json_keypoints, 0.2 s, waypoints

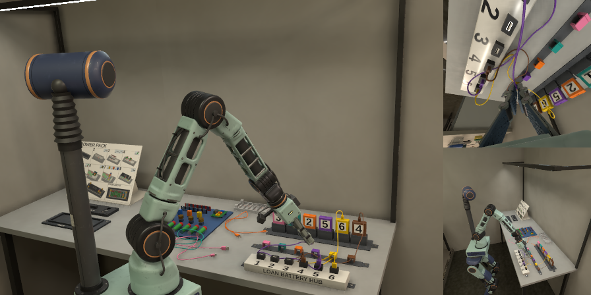R 563 -167 949, 47 -30 -83, 52 85 -2, 5. Base. Camera -644 -840 1644, 74 63 -26, 64 -77 -6
{"arm": {"points": [506.4, -130.7, 1048.3, 556.3, -177.3, 948.9, 569.0, -156.3, 948.4]}, "base": [0.0, 0.0, 0.000]}

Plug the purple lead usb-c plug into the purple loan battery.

{"arm": {"points": [521.4, -150.7, 1054.0, 565.9, -188.3, 948.6, 575.5, -170.8, 948.3]}, "base": [0.0, -0.2, 0.000]}
